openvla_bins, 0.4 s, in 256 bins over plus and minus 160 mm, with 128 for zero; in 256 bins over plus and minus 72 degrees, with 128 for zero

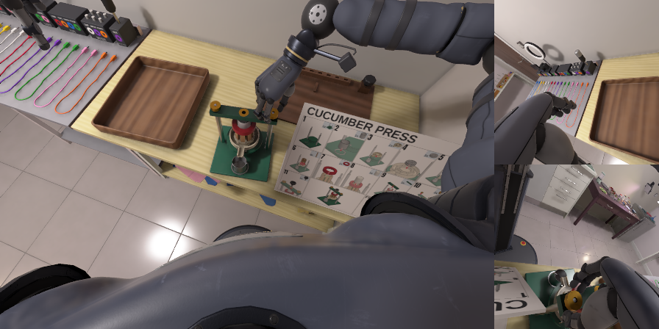R 70 -139 546, 0 40 91, -79 56 -25, 34, tips 15 22 125, 24 71 125, 7 71 125, -10 40 66, -21 39 59. L -368 -251 358, 0 40 92, 46 82 -36, 96, tips 15 12 123, 21 -106 124, 4 -106 125, -13 -107 122, -28 -104 102. Base. Head -12 66. Camera 657, 0 -41 -91

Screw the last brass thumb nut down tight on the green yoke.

129 128 128 127 99 62 56 129 133 128 127 127 128 128 126 127 128 128 128 128 128 128 128 128 128 128 128 128 255 128 128 128 128 128 128 128 128 128 128 128 128 128 128 128 128 128 128 128 128
